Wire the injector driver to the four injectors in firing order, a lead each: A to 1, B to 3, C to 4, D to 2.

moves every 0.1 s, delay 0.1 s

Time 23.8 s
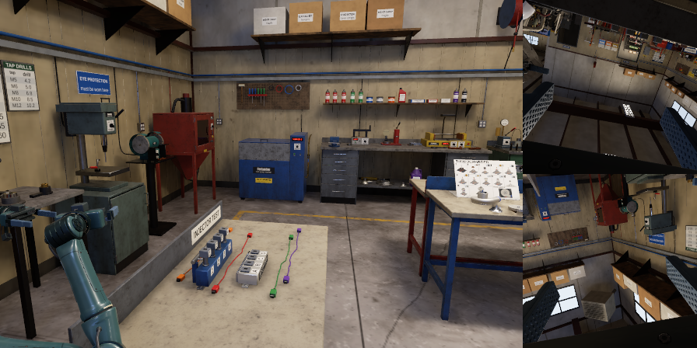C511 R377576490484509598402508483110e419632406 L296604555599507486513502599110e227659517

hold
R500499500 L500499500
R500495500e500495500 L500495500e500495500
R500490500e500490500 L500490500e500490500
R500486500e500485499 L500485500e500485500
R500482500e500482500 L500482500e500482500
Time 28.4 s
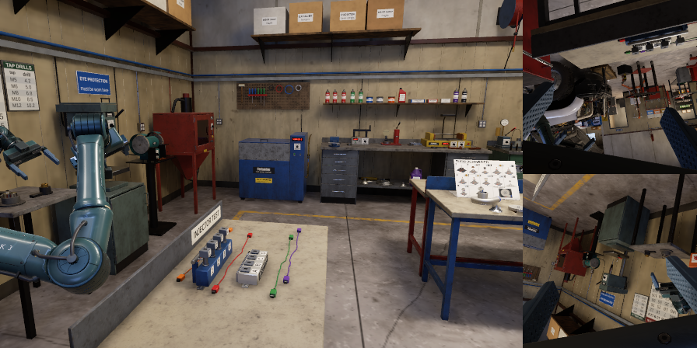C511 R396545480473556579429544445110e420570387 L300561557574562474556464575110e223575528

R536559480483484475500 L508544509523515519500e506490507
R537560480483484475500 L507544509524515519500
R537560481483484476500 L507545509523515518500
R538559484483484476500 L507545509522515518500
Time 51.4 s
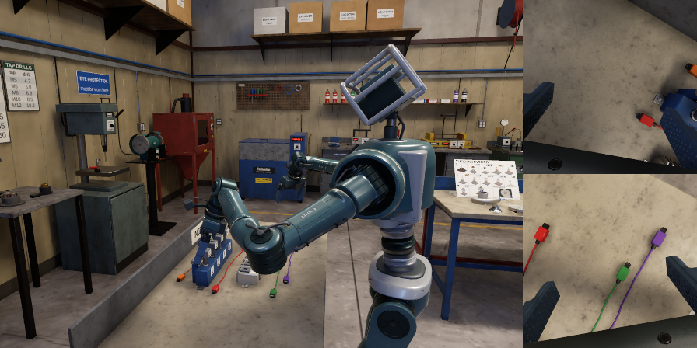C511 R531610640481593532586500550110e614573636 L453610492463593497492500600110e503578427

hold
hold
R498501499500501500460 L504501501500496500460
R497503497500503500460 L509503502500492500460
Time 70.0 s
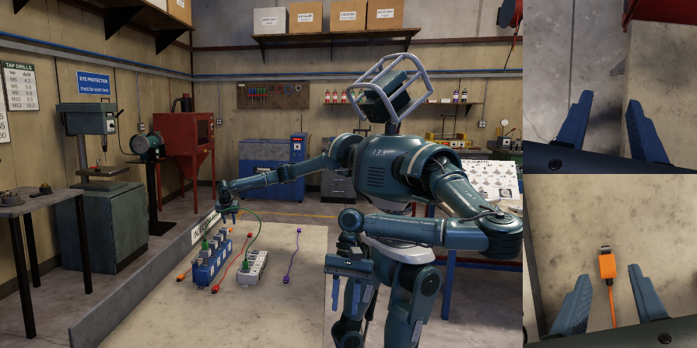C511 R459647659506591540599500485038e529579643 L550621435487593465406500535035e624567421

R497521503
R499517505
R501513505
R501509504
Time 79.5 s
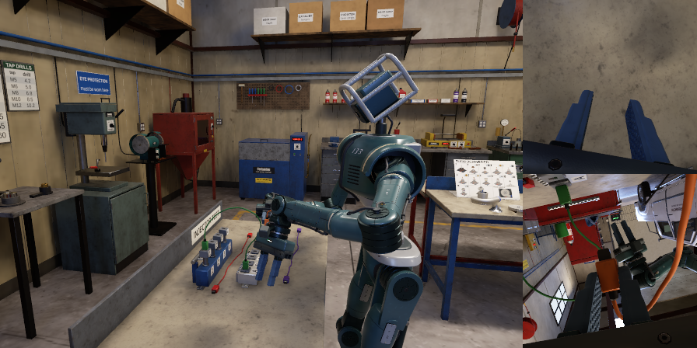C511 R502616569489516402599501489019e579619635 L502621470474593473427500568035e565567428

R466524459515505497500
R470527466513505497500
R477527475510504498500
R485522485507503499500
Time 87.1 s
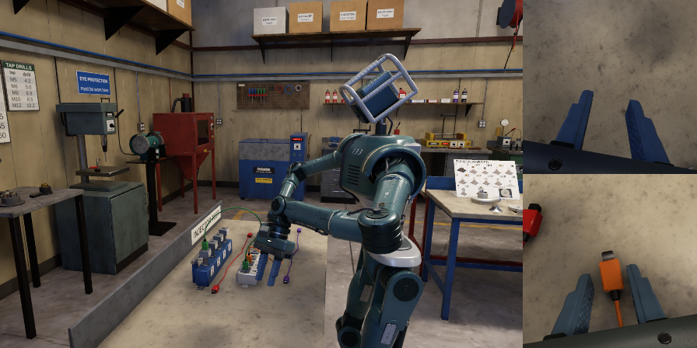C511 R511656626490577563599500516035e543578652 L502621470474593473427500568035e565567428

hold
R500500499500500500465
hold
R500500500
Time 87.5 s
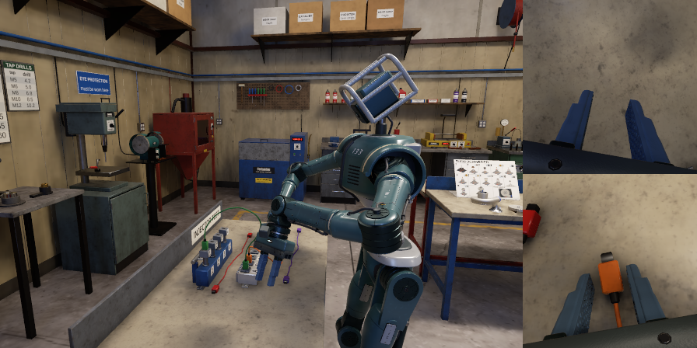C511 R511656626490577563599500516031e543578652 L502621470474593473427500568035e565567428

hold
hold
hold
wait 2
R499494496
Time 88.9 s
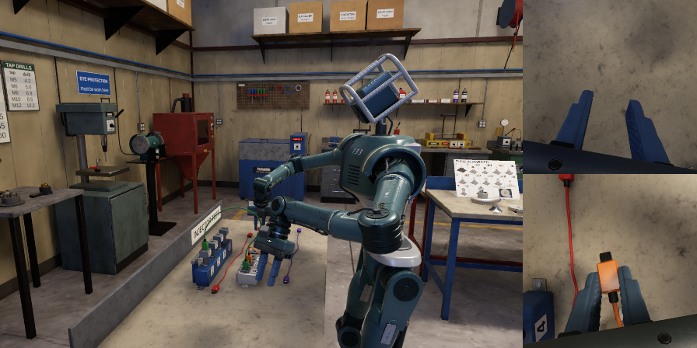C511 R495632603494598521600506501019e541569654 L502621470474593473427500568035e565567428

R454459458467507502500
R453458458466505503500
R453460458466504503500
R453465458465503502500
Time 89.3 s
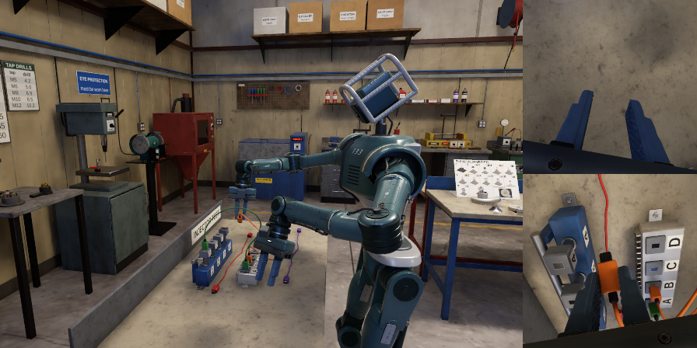C511 R473612584490594468599506488019e537567648 L502621470474593473427500568035e565567428

R456474461466503502500
R462490470469503502500
R470505481474503501500
R481514491482502501500
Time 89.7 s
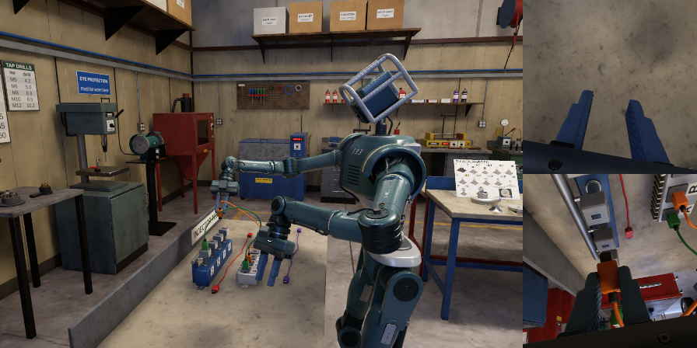C511 R457605571486571431598501482019e533573638 L502621470474593473427500568035e565567428

R489514496490502501500
R496509499
hold
hold
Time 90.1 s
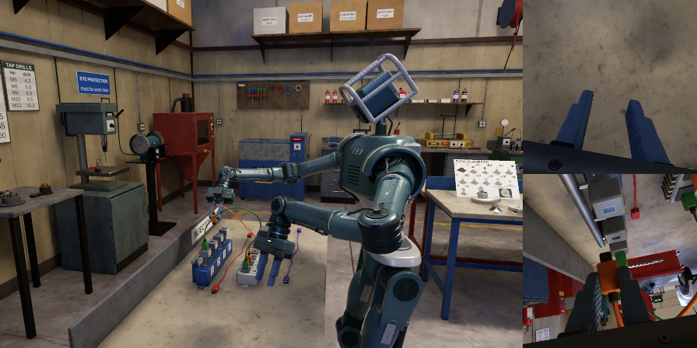C511 R454609570484564425598500480019e533576635 L502621470474593473427500568035e565567428

hold
hold
R503504502
R506509504500500499500
R507513504
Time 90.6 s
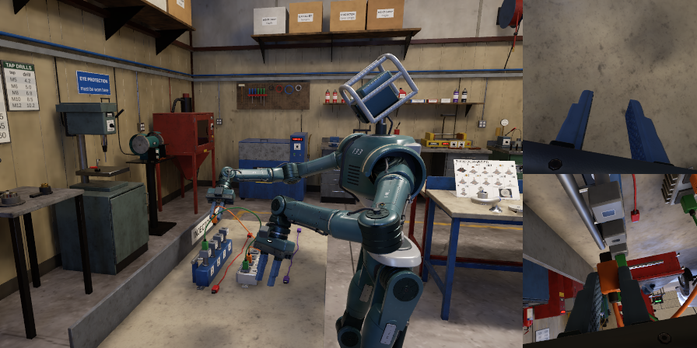C511 R454610571485564425598500480019e534576635 L502621470474593473427500568035e565567428

R507514504
R505515503
R503516501
R501513499
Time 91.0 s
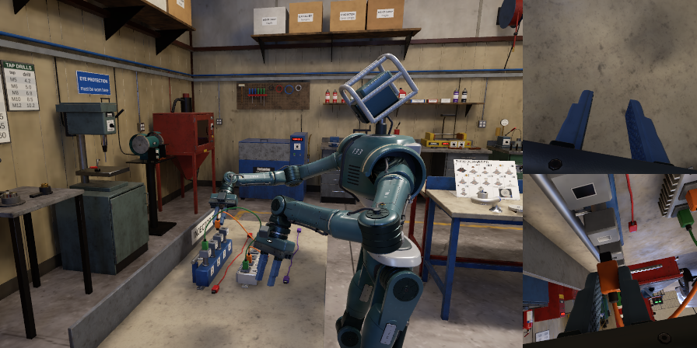C511 R457617572485564425598500480019e536581638 L502621470474593473427500568035e565567428

R501510499
R501508499
R501508499
R500508500
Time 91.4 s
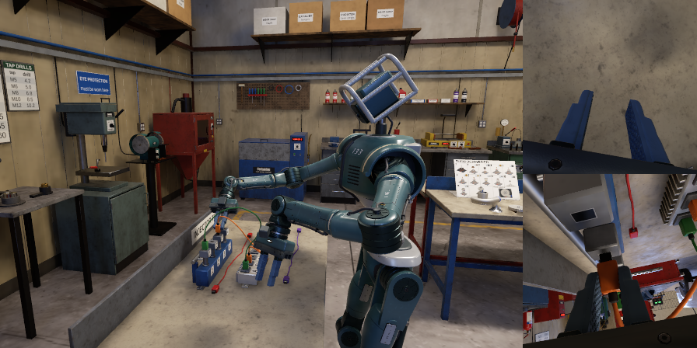C511 R457621571485564425598500480019e537582637 L502621470474593473427500568035e565567428

R500510501
R500513500
R500514500
R500517500
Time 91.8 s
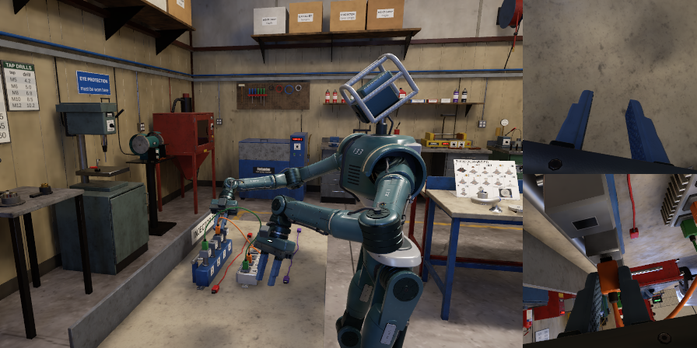C511 R457622572484563424598500480019e537583636 L502621470474593473427500568035e565567428

R500520500
hold
hold
hold
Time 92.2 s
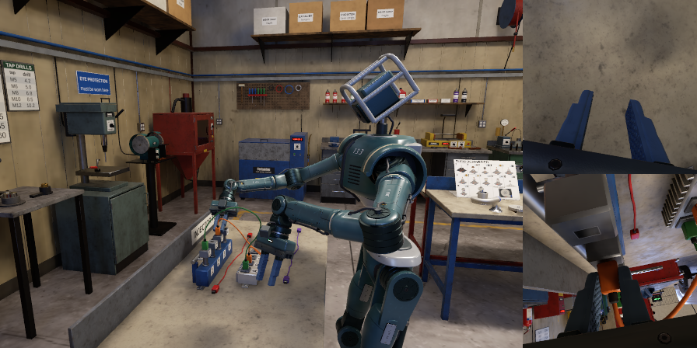C511 R457623572484562423598500480019e537583635 L503621470474593473427500568035e565567428

R501509500
R501504500
R501501500
R501499500
R501498500
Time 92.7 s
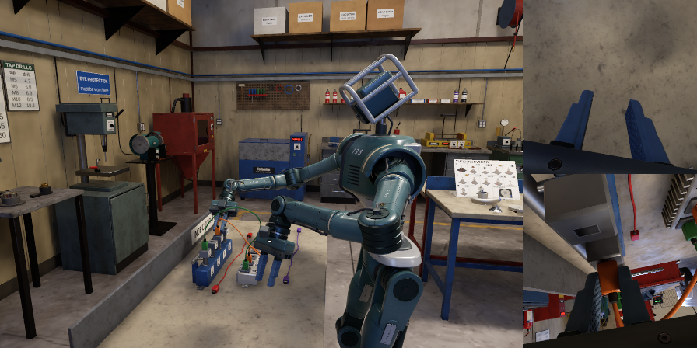C511 R457623571485564425598500480019e537583636 L502622470474593473427500568035e565567428

hold
hold
R501499501500499500516
R501500501
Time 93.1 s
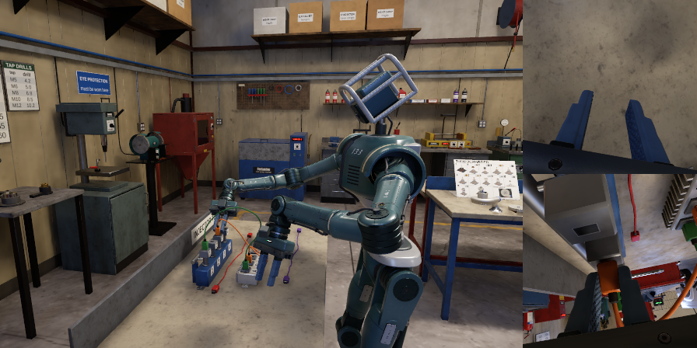C511 R457623571485564425598500480019e537583636 L502621470474593473427500568035e565567428

hold
hold
hold
hold
hold
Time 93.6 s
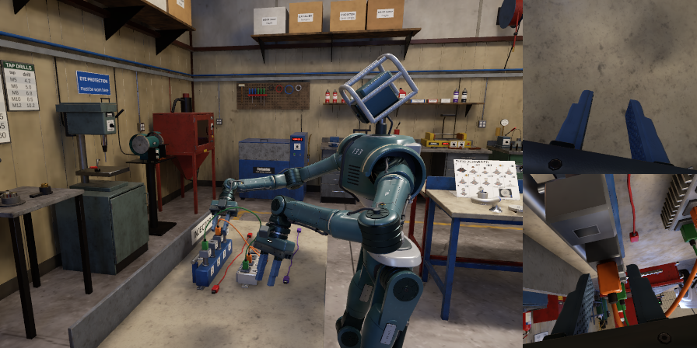C511 R457623572485564425598500481035e537583636 L502621470474593473427500568035e565567428

R499497504
R500494510501500499500
R502489522506500499500
R507487533512499498500
R514490545520499496500
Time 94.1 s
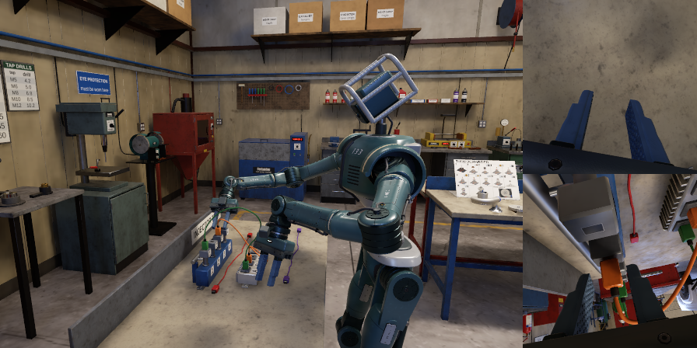C511 R458619578486569429598500481035e537579642 L502621470474593473427500568035e565567428

R521498553526498495500
R524510558530498495500
R525520560531498495500
R524527561531499494500
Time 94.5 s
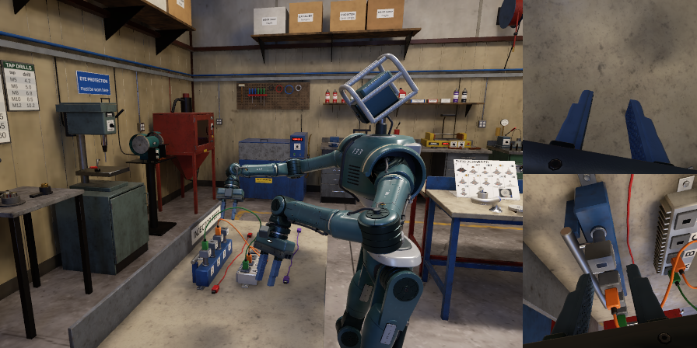C511 R467621601493591460599500483035e541571653 L502621470474593473427500568035e565567428

R523529559531500494500
R525529556531502494500
R526527552531502495500
R522525544529502495500
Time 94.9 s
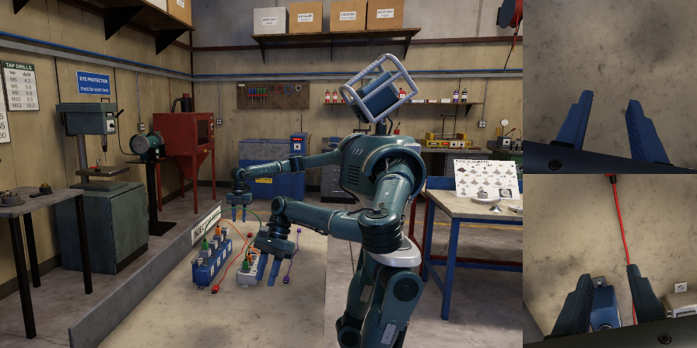C511 R478633625501600503598499482035e544569658 L502621470474593473427500568035e565567428

R516523534525502495500
R509518521518501497500
R504512510511500498500
R502506504
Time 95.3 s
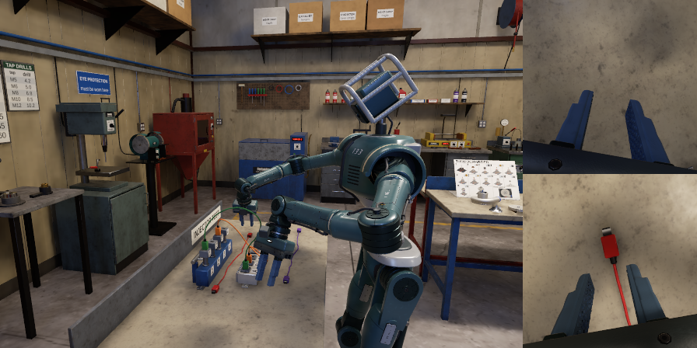C511 R483641637507594533598500480035e543571656 L502621470474593473427500568035e565567428

hold
hold
hold
hold
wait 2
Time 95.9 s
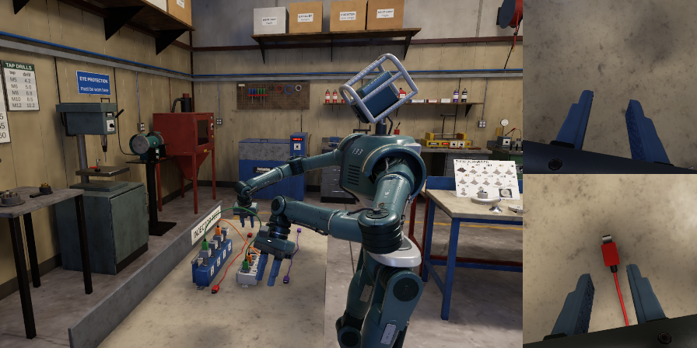C511 R484642638508593537598500480035e542571655 L502621470474593473427500568035e565567428

R500501499
hold
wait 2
R501506503
R501512505
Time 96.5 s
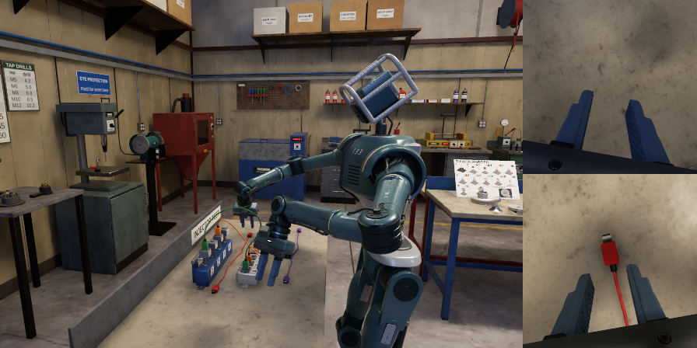C511 R484643638508593536598500480035e542572655 L502621470474593473427500568035e565567428

R502519508501500500500
R502522509
R502522509
R501518508
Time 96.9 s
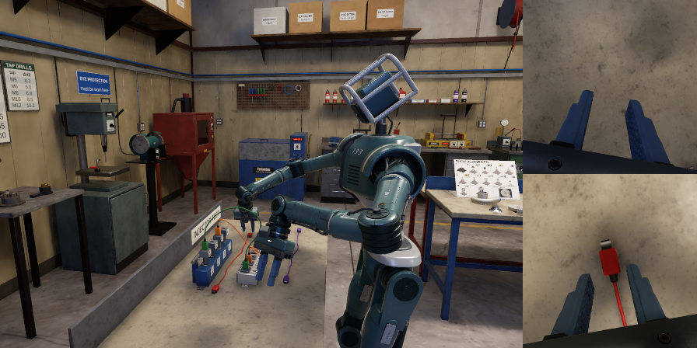C511 R485651641508592537598500480035e543575654 L502621470474593473427500568035e565567428

R501514506
R501510504
R501505502
R500501501
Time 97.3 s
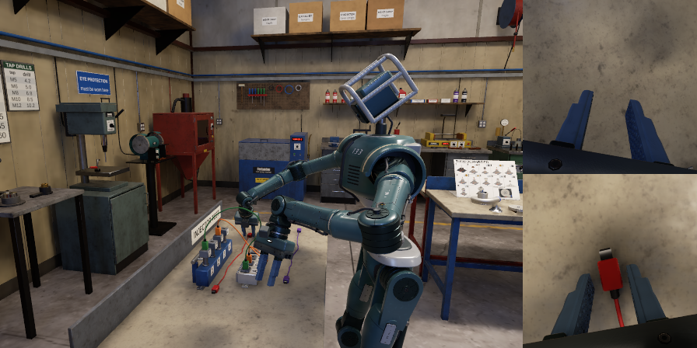C511 R485656643508592537598500480035e544577654 L502621470474593473427500568035e565567428

hold
R500500500500500500465
hold
hold
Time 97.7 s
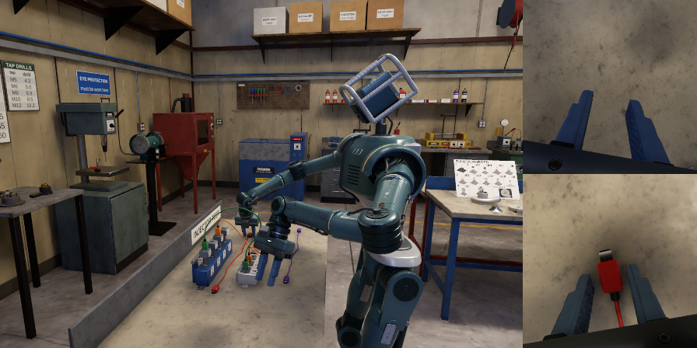C511 R485656643508592537598500480027e544577654 L502621470474593473427500568035e565567428

hold
hold
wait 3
R500494499
R500485498
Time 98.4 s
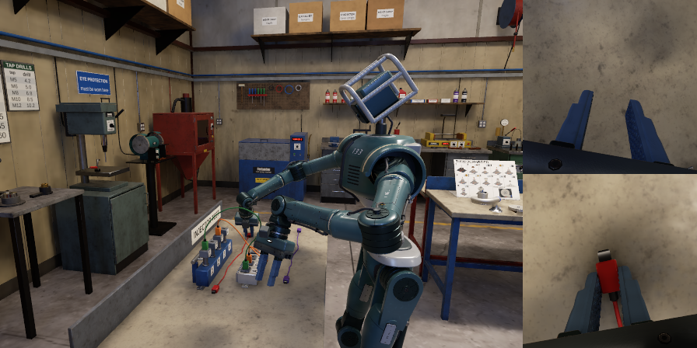C511 R485656643508592537598500480019e544577654 L502621470474593473427500568035e565567428

R500471500499500501500
R502460503498500501500
R505451512497500501500
R507448520496499501500
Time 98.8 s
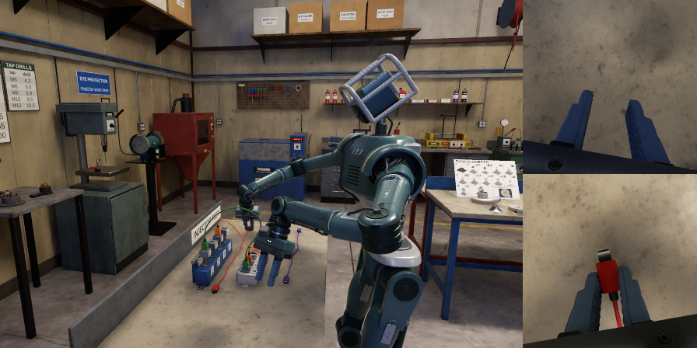C511 R486643644506593536598501480019e547569661 L502621470474593473427500568035e565567428

R508448527495499502500
R509450529493500503500
R509452531490500503500
R509452531487500504500
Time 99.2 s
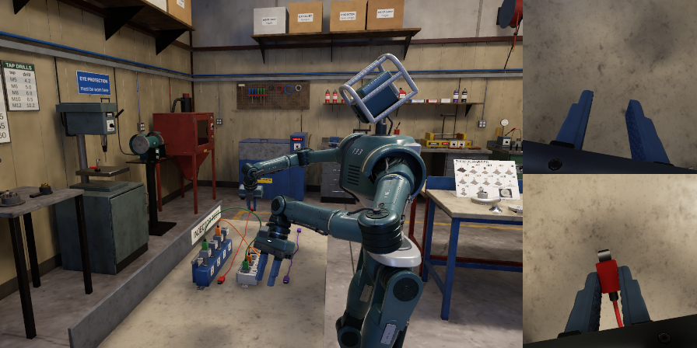C511 R489623654503596529598503481019e555562671 L502621470474593473427500568035e565567428

R508451529484500505500
R508450527483501506500
R508448526481501507500
R508448524479501508500
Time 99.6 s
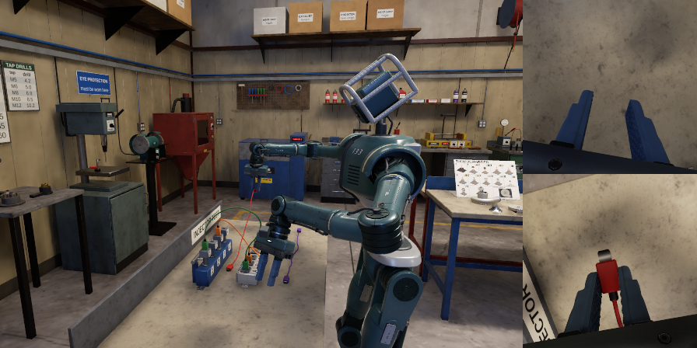C511 R493600668494600505598507479019e571553681 L502621470474593473427500568035e565567428

R508447523478501508500
R509446521477501509500
R513447517475500510500
R518450513474499510500
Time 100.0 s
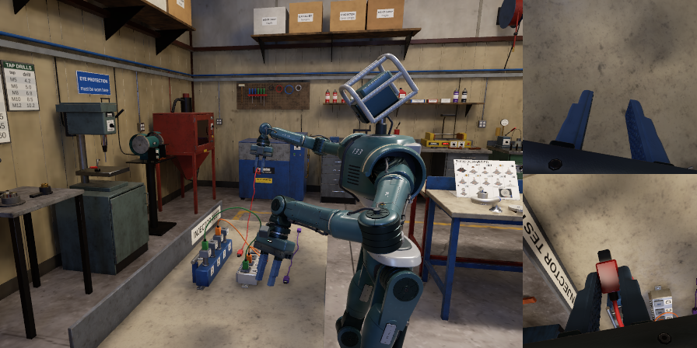C511 R497577677481594473596512475019e579549685 L502621470474593473427500568035e565567428

R524466501473496506500
R527486487472492502500
R524509472473488497500
R520526461475487493500
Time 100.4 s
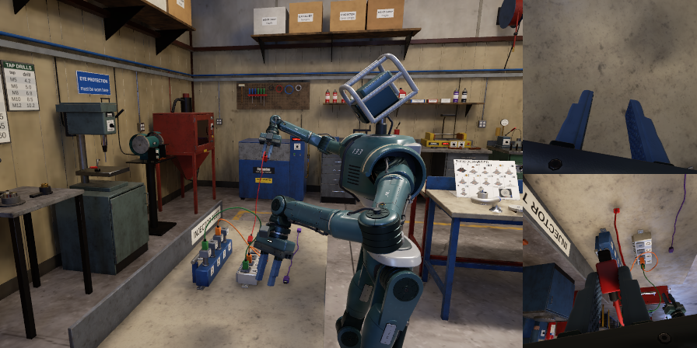C511 R507565675478575437597510478019e587551687 L502621470474593473427500568035e565567428

R514537455478488491500
R510539454482490491500
R506539453486493493500
R504538453489496495500
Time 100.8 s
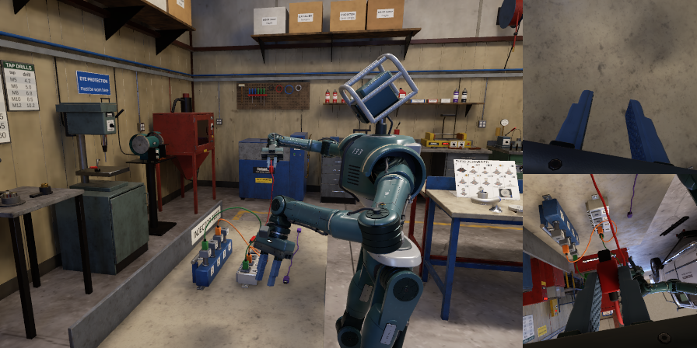C511 R512579659496556417600495492019e587554687 L502621470474593473427500568035e565567428

R501537451492499497500e500507499
R498535450494502499500e498507499
R495532449496503501500e496508498
R493529448496504502500e493511497
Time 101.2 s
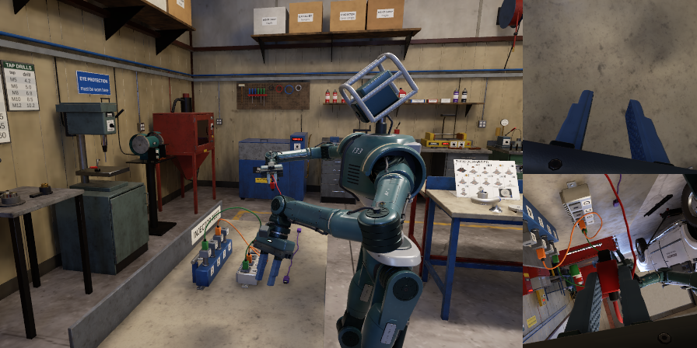C511 R513596635500543410599490495019e586559686 L502622470474593473427500568035e565567428

R490526446496505503500e490512496
R487524444497506504500
R485520444498505504500
R484518444499504503500
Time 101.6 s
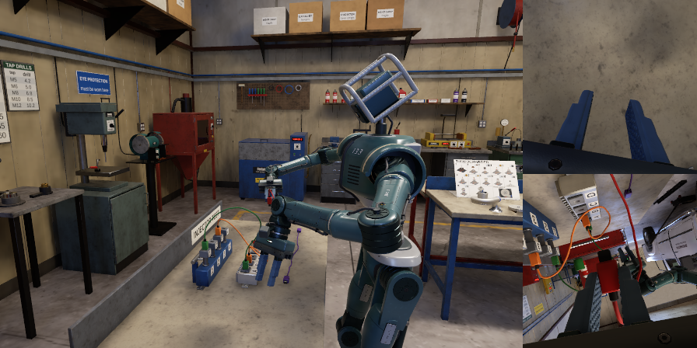C511 R508606612492538408599494489019e581566683 L502622470474593473427500568035e565567428

R481516444499504503500
R480515443499504502500
R480514444500503502500
R479515444501502502500e465515474
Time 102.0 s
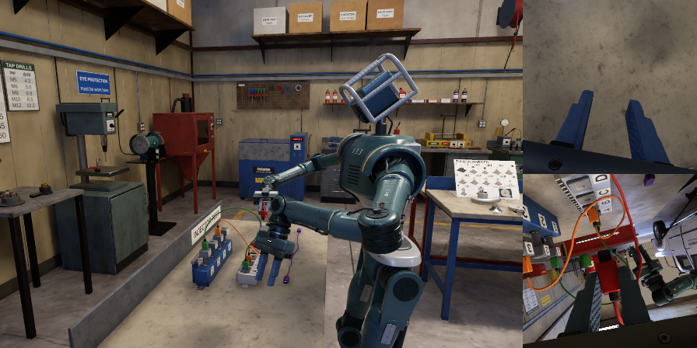C511 R500613589486536408599497484019e568575676 L502621470474593473427500568035e565567428

R478519447501502502500
R479524451501502501500
R483530462501502501500
R487532474
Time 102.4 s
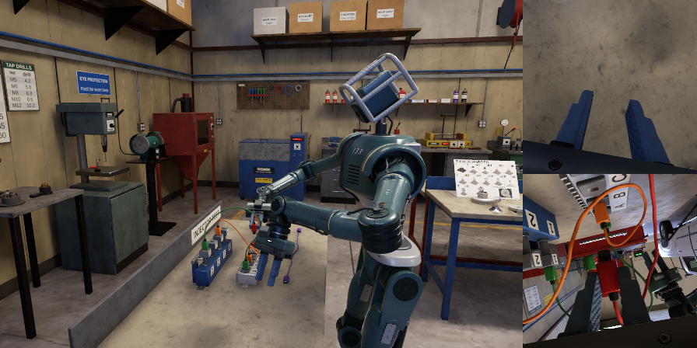C511 R492622567484536408598499482019e555582663 L502621470474593473427500568035e565567428

R492527487
R496519495501500500500
R498509500
R499503500
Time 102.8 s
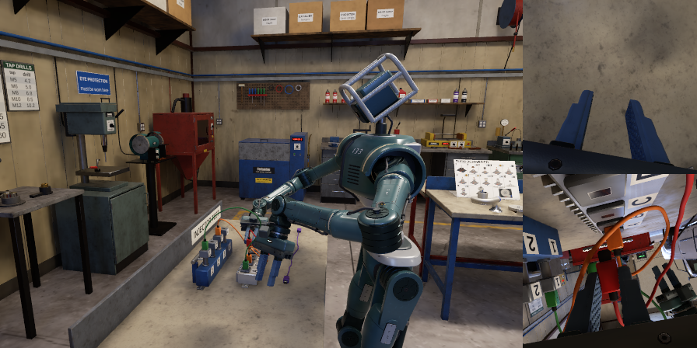C511 R489632562483537409598499481019e553588657 L502621470474593473427500568035e565567428

hold
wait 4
R500499501
hold
hold
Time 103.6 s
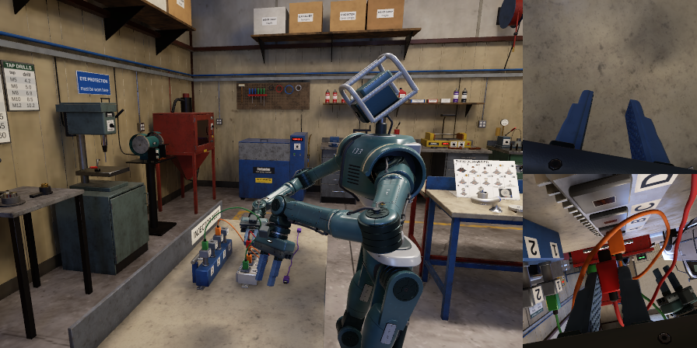C511 R489632562483537409598499481019e553587657 L502621470474593473427500568035e565567428

hold
R505504501
R508507502
R508510502
R506510501
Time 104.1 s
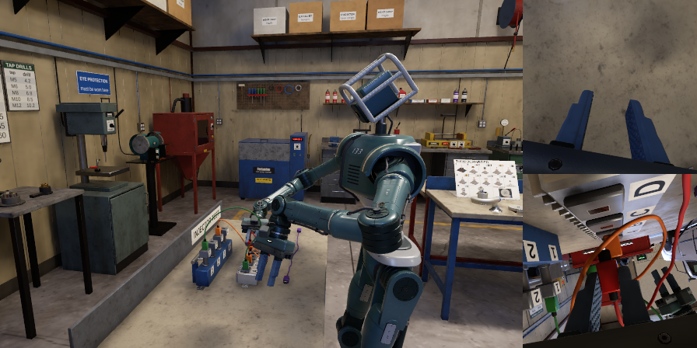C511 R491634562483537409598499481019e555589658 L502621470474593473427500568035e565567428

R504511499500501500500
R502509497
R500508496
R500508497
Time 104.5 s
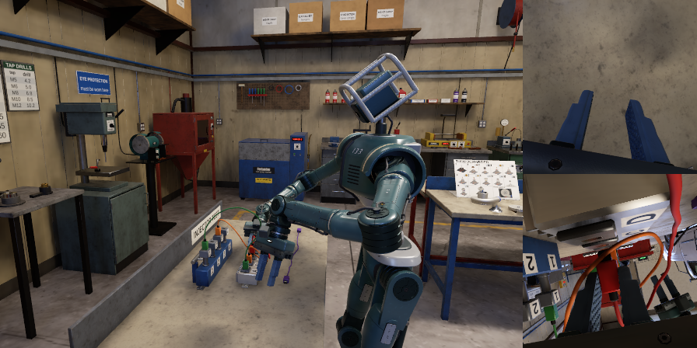C511 R492638562482537409598499480019e556591657 L502621470474593473427500568035e565567428

R500509499
R501510500
R501511500
R501513500
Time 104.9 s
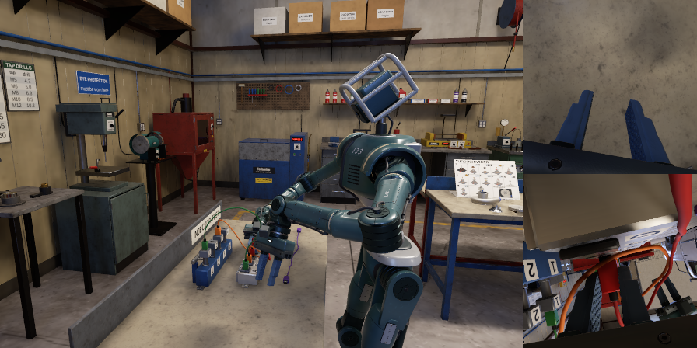C511 R492640562482536409598500480019e556593656 L502621470474593473427500568035e565566428

R501515499
R501517499
hold
hold
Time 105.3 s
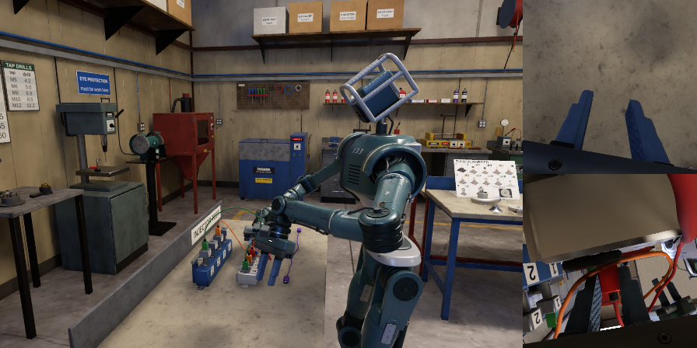C511 R492641562482535408598499480019e557594655 L503621470474593473427500568035e565566428

hold
R501509499
R501503499
R501500499
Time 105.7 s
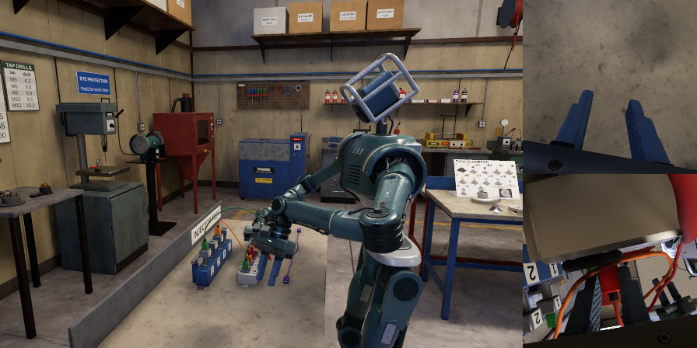C511 R492641562482536409598500480019e557594655 L502622470474593473427500568035e565567428

R501498499
hold
hold
R501499500500499500516
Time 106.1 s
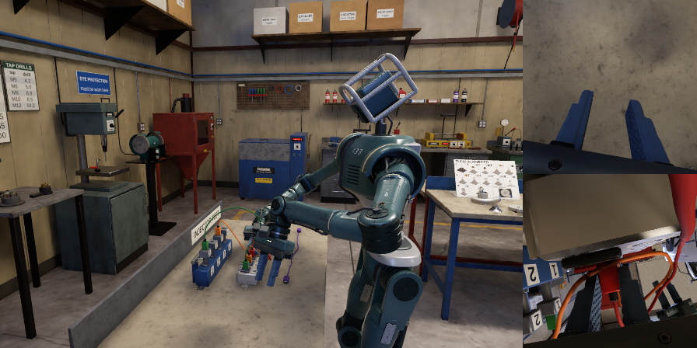C511 R492641562482538409598499480019e556593656 L502621470474593473427500568035e565567428

R501500500
hold
hold
hold
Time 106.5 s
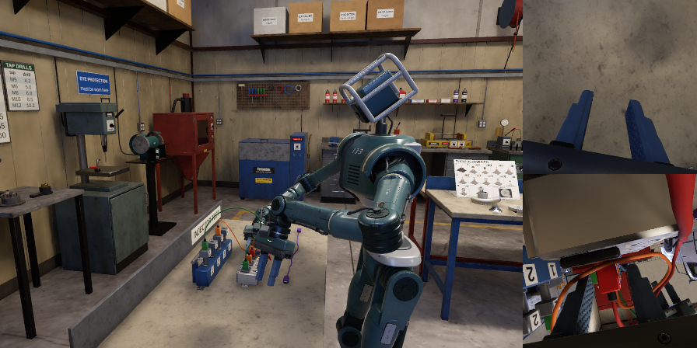C511 R492641562483537409598499481035e556593656 L502621470474593473427500568035e565567428

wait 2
R501498505
R502495513501500501500
R503489526506498501500e501477520
R505482538513495501500
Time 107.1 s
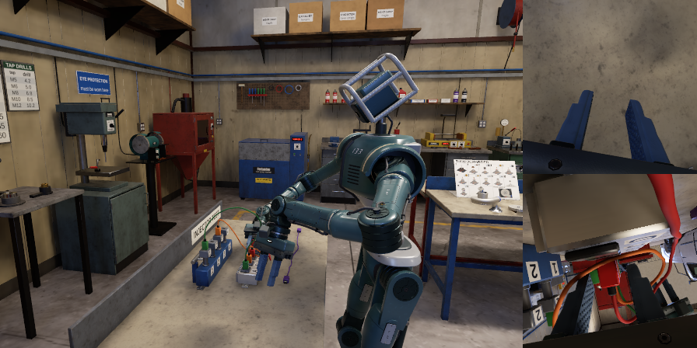C511 R493639567483541410598501482035e557589660 L502621470474593473427500568035e565567428

R507476547520491502500
R509474550526488503500
R510474547530486504500
R510477542531486505500
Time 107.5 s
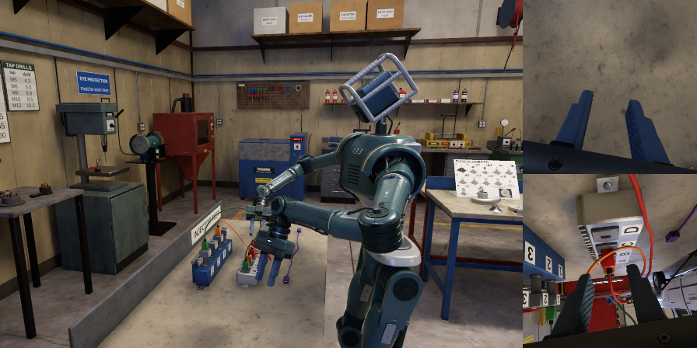C511 R497628587494569428600508499035e557567671 L502621470474593473427500568035e565566428

R510483536532488505500
R508488530533490505500
R505492525533491505500
R501494522534493505500
